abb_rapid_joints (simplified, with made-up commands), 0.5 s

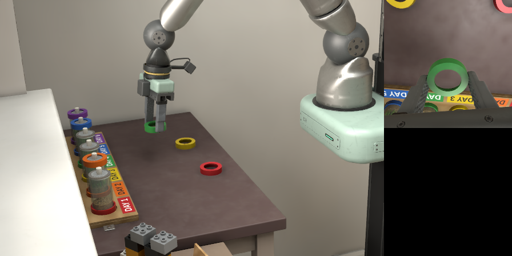R joints 0 30 -7 110 10 34 -25, 553 -34 112, 14 3 -99, -21 98 0, 54. Torso joints 480. Camera 842 1422 659, -24 -90 -36, -96 28 -5
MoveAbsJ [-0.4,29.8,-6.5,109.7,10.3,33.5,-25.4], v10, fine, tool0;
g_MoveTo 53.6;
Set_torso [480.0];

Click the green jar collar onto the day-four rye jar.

MoveAbsJ [-1.7,40.2,-11.1,83.7,11.4,49.4,-18.1], v300, fine, tool0;
g_MoveTo 45.7;
